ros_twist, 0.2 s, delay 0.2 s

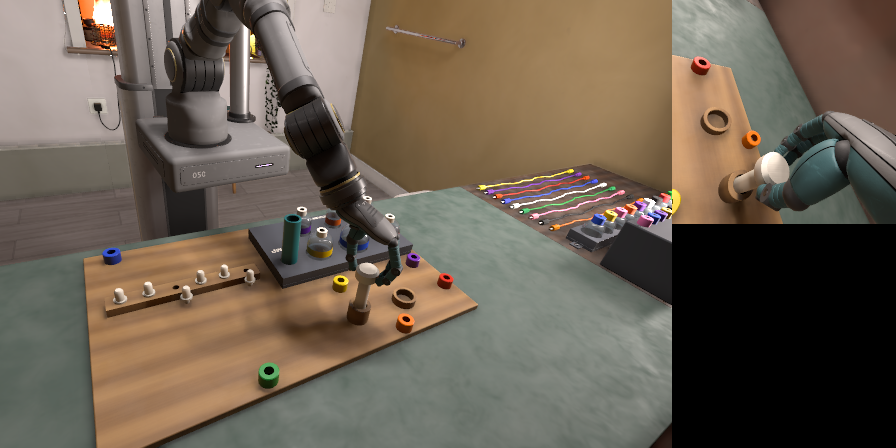R 627 45 846, 0 0 -100, 89 46 0, 32, tips 13 17 105, 17 62 106, 3 62 105. Base. Camera 919 -292 1177, -64 57 -51, 60 79 13

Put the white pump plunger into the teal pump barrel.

twist: {linear: {x: 0.000, y: 0.000, z: 0.032}, angular: {x: 0.00, y: 0.00, z: 0.00}}
gripper: {position: 0.013}
thumb: {thumb_x: 0.002, thumb_y: 0.016, thumb_z: -0.006}
index: {index_x: 0.000, index_y: -0.012, index_z: -0.003}
middle: {middle_x: 0.000, middle_y: -0.006, middle_z: -0.002}
cmd_vel: {linear: {x: 0.000, y: 0.000}, angular: {z: 0.00}}
